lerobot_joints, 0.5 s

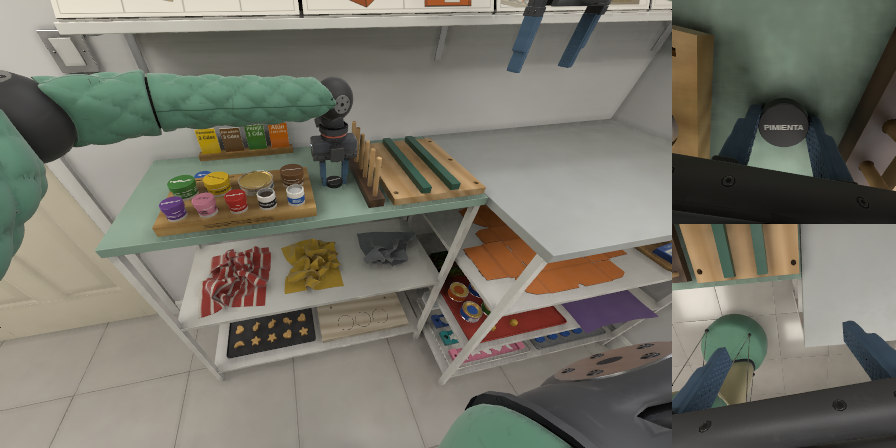R joints 16 119 5 115 125 -96 25, 505 -542 309, 0 0 -100, 0 -100 0, 110. L joints 101 6 -98 89 100 -84 74, 716 -234 13, 0 0 -100, -14 -99 0, 45. Torso joints 481. Base. Camera 139 -34 397, 70 -25 -67, -34 -94 0
{"right_j1.pos": 15.8, "right_j2.pos": 118.9, "right_j3.pos": 5.2, "right_j4.pos": 115.4, "right_j5.pos": 124.6, "right_j6.pos": -96.4, "right_j7.pos": 24.6, "right_grip.pos": 100, "left_j1.pos": 100.5, "left_j2.pos": 5.6, "left_j3.pos": -97.5, "left_j4.pos": 89.0, "left_j5.pos": 100.1, "left_j6.pos": -83.6, "left_j7.pos": 74.3, "left_grip.pos": 41, "t1.pos": 481.2, "forward.pos": 0.0, "left.pos": 0.0, "turn_left.pos": 0.0}

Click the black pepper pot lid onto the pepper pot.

{"right_j1.pos": 15.9, "right_j2.pos": 118.8, "right_j3.pos": 5.1, "right_j4.pos": 115.5, "right_j5.pos": 124.6, "right_j6.pos": -96.3, "right_j7.pos": 24.7, "right_grip.pos": 100, "left_j1.pos": 102.3, "left_j2.pos": 6.7, "left_j3.pos": -96.3, "left_j4.pos": 90.5, "left_j5.pos": 101.7, "left_j6.pos": -84.9, "left_j7.pos": 74.7, "left_grip.pos": 33, "t1.pos": 482.1, "forward.pos": -0.1, "left.pos": -0.2, "turn_left.pos": 0.0}
